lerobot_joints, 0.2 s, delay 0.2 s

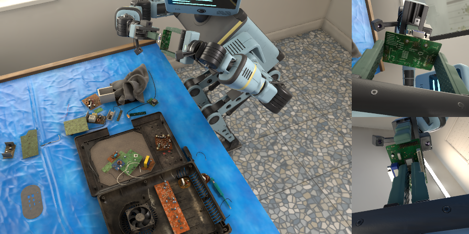R joints 144 -8 -70 54 -3 49 -101, 493 256 364, -41 89 21, -84 -28 -47, 5. L joints 15 104 68 102 156 -56 28, 482 279 368, 41 -89 -20, -37 -36 86, 72. Torso joints 157. Camera 898 1287 1188, -27 -60 -75, -92 40 1
{"right_j1.pos": 144.3, "right_j2.pos": -8.4, "right_j3.pos": -70.5, "right_j4.pos": 54.5, "right_j5.pos": -2.8, "right_j6.pos": 48.6, "right_j7.pos": -100.8, "right_grip.pos": 5, "left_j1.pos": 15.0, "left_j2.pos": 104.2, "left_j3.pos": 68.5, "left_j4.pos": 102.0, "left_j5.pos": 155.8, "left_j6.pos": -56.4, "left_j7.pos": 28.0, "left_grip.pos": 65, "t1.pos": 157.1}

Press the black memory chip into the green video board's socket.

{"right_j1.pos": 144.0, "right_j2.pos": -7.7, "right_j3.pos": -70.5, "right_j4.pos": 55.1, "right_j5.pos": -3.1, "right_j6.pos": 48.7, "right_j7.pos": -100.6, "right_grip.pos": 4, "left_j1.pos": 14.8, "left_j2.pos": 104.4, "left_j3.pos": 68.4, "left_j4.pos": 102.2, "left_j5.pos": 155.9, "left_j6.pos": -56.3, "left_j7.pos": 27.9, "left_grip.pos": 56, "t1.pos": 157.1}
